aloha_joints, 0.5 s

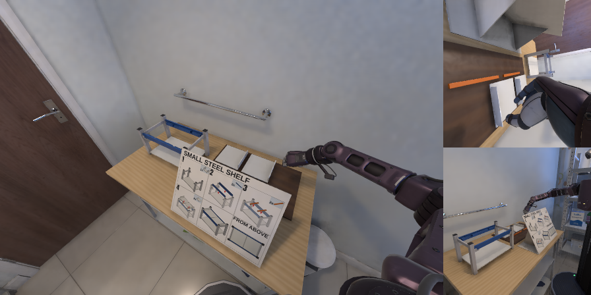R joints 57 75 -73 81 119 -41 -100, 510 -397 153, 47 -19 -87, 26 96 -7, 14, tips 12 20 105, 13 58 106, 6 37 63, -8 34 56, -18 33 50. Torso joints 736. Base. Camera 132 -19 663, 73 -13 -67, -18 -98 0
[0.991, 1.317, -1.274, 1.422, 2.073, -0.719, -1.744, 0.18, 0.012, 0.020, 0.105, 0.013, 0.058, 0.106, 0.006, 0.037, 0.063, -0.008, 0.034, 0.056, -0.018, 0.033, 0.050, 0.736, 0.000, 0.000, 0.000]

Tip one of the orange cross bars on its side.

[0.864, 1.097, -1.191, 1.110, 2.272, -1.097, -2.404, 0.18, 0.012, 0.020, 0.104, 0.013, 0.058, 0.105, 0.005, 0.037, 0.063, -0.009, 0.033, 0.055, -0.018, 0.033, 0.050, 0.736, 0.000, 0.000, 0.000]
